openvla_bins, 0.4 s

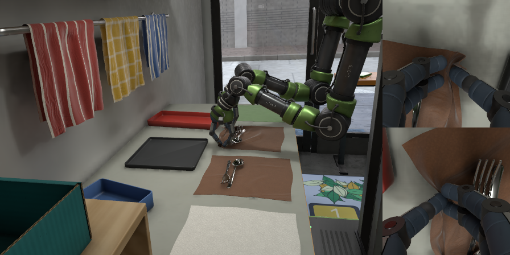R 165 -11 1461, 6 94 33, 97 2 -24, 0, tips 0 -7 146, 12 3 147, -12 3 148. L 126 58 1318, 7 94 33, -97 -1 24, 3, tips 0 12 146, 12 -8 147, -12 -9 147. Base. Camera 515, -6 -94 -33

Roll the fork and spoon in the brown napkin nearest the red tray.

128 128 128 128 128 128 0 128 128 128 128 128 128 128 128 128 128 128 128 128 128 128 0 128 123 128 128 128 128 128 132 128 128 128 128
